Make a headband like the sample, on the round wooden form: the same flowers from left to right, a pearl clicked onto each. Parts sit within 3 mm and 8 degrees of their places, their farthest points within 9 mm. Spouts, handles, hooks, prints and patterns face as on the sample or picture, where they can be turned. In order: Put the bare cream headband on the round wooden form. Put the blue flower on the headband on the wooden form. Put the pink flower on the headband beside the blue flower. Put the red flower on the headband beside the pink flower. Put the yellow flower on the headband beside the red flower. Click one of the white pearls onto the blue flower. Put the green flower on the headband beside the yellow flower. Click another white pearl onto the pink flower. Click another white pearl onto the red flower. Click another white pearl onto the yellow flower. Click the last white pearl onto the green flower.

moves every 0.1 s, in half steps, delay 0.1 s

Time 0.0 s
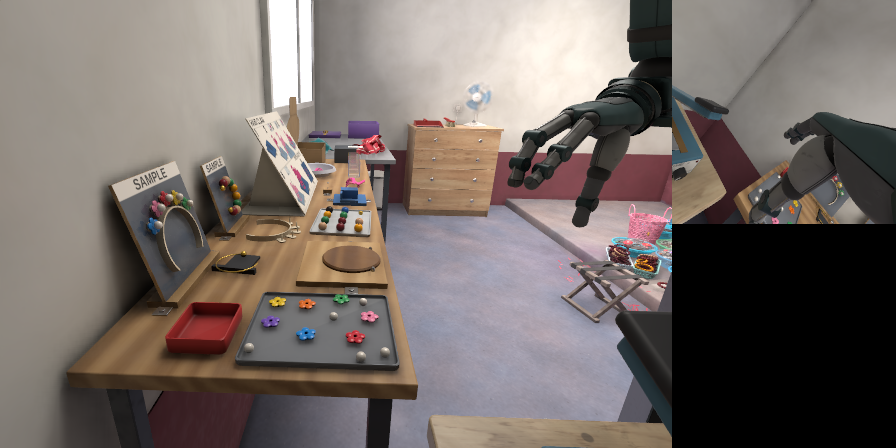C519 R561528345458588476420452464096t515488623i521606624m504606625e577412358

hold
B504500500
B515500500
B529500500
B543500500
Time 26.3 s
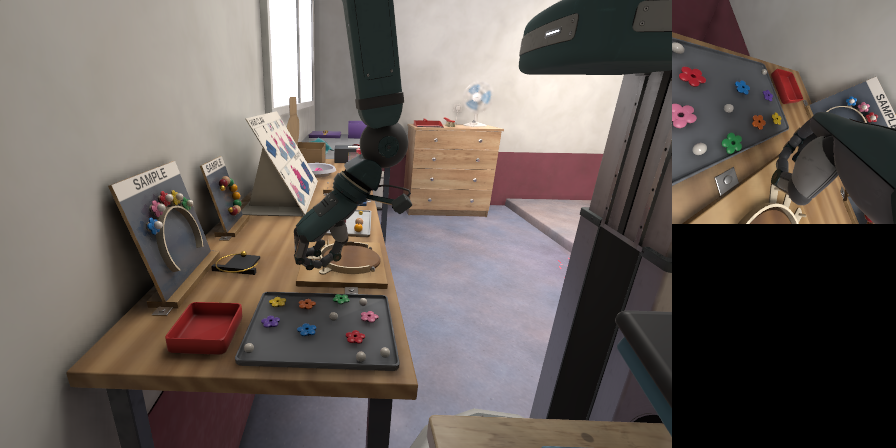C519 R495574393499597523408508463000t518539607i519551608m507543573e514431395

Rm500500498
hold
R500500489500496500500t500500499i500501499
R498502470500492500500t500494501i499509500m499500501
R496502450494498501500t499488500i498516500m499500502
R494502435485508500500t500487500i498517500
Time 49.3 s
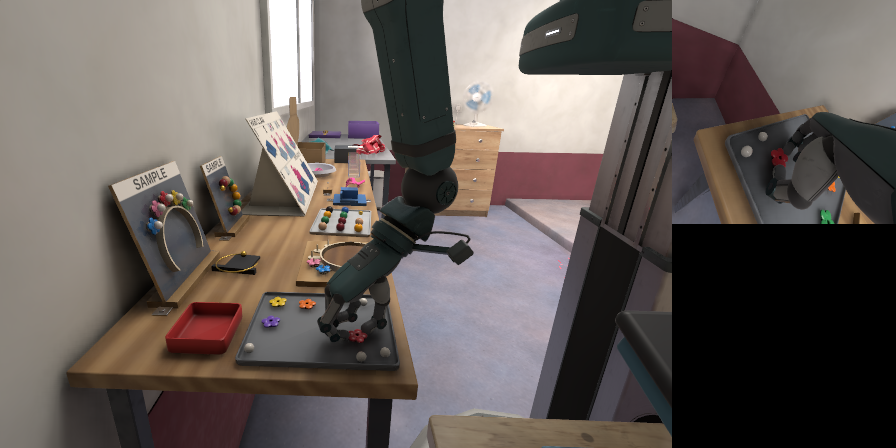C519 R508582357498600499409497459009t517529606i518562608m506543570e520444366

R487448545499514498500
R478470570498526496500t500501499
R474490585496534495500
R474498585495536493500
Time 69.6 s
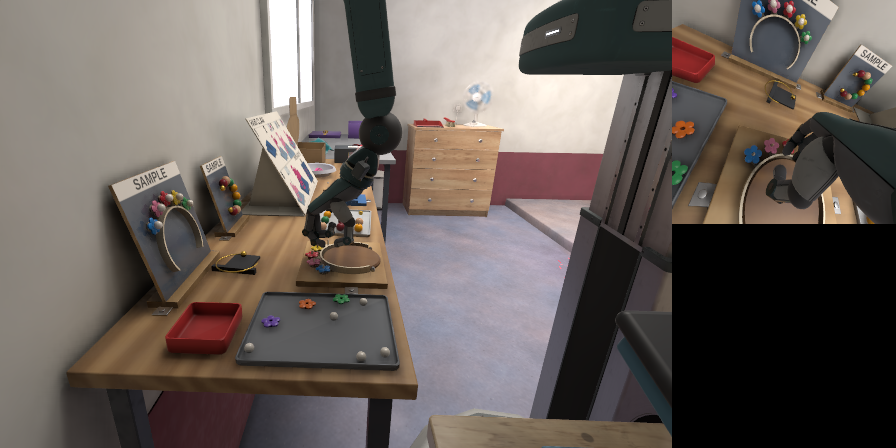C519 R500573411510597479410518540009t517529606i518563608m506543574e516429415

R514498461512470508500t501501500i500501500m500500501
R516500461511470510500i500501500
R517500460512470512500t500501500m500500502
R519500459512470512500
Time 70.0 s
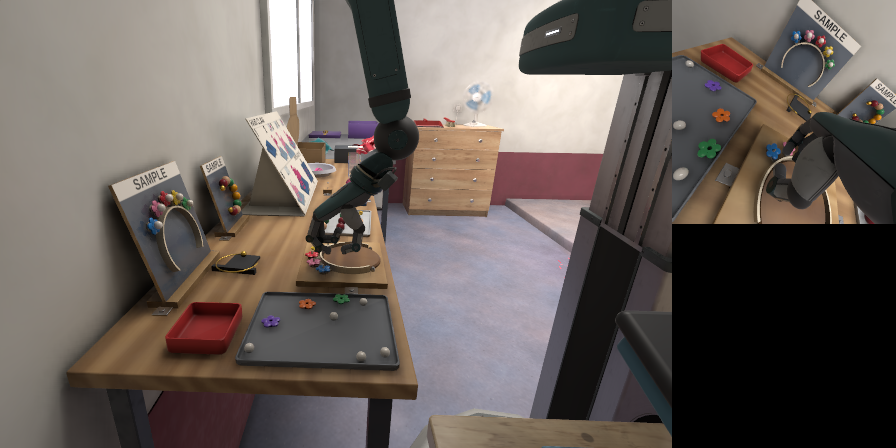C519 R503573403506599490402508519008t518530606i518563608m506543574e514431408

R519500453512470512500
R523500447509470511500
R530502433506470508500
R533502425502470506500
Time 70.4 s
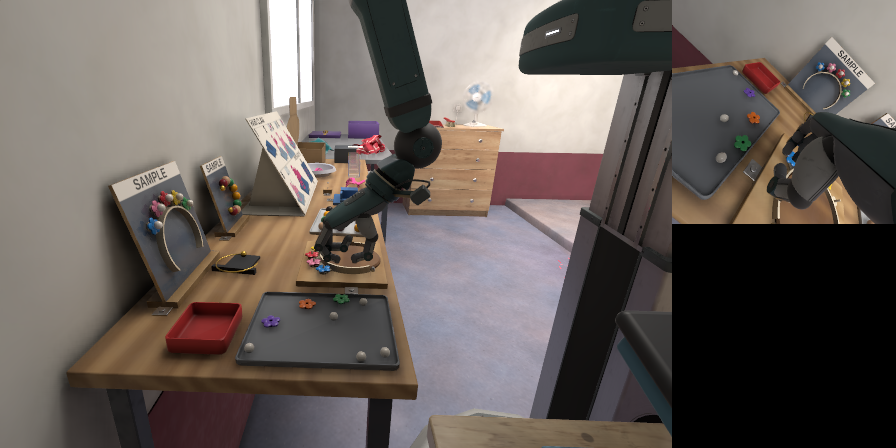C519 R507573394499600499400499497007t517531606i518563608m506543574e513435399

R531504430502474504500
R524506446501480502500
R512506468
hold
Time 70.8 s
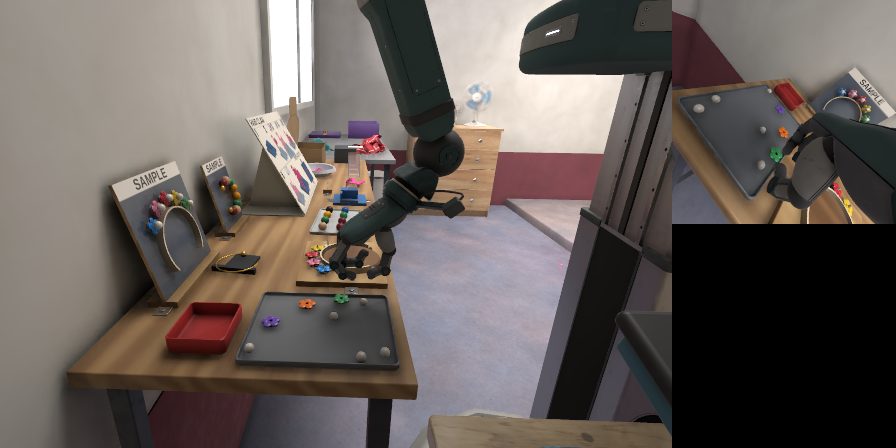C519 R512574381497600500402497480007t517531606i518563608m506543574e514438386

hold
hold
R502498499500500500500
hold
R500500500
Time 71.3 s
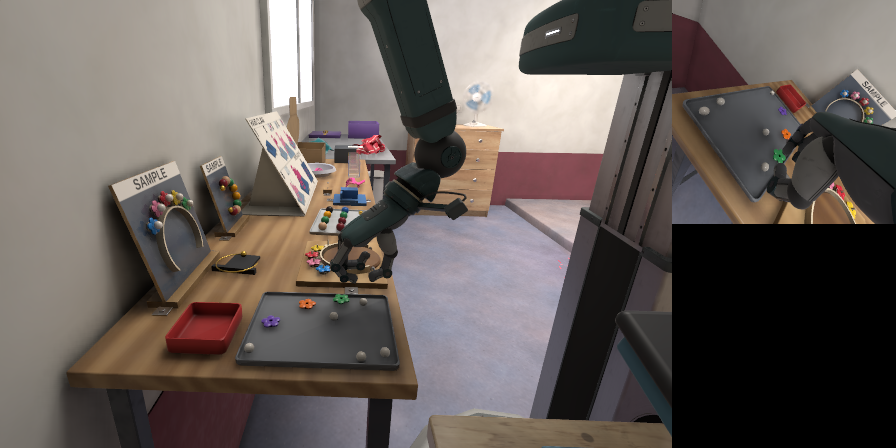C519 R513574380497600500402497480007t517531606i518563608m506543574e515438384

hold
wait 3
R500514496
R501528493500498500500
R502536495
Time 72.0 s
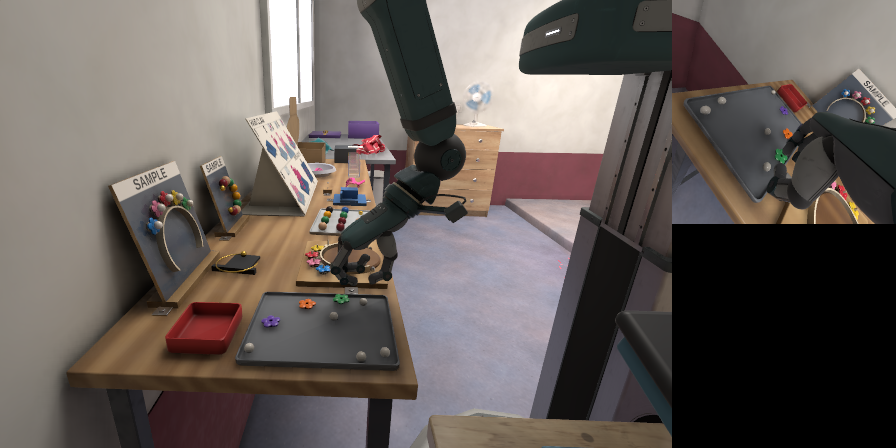C519 R513576380497600499402497480007t517531606i518563608m506543574e515439384

R501534497
R499524498
R499514498
R502506499
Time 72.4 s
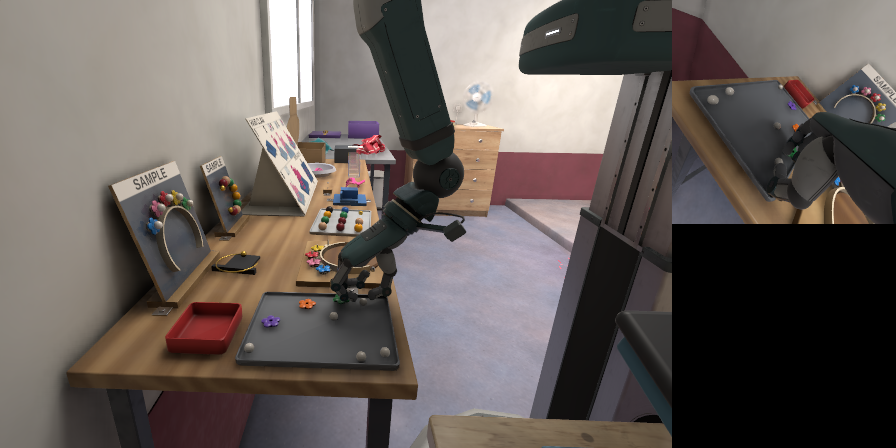C519 R513582379497600499402497479007t517531606i518563608m506543574e514446383

hold
R500500500
hold
Rt500505500i500495500
hold
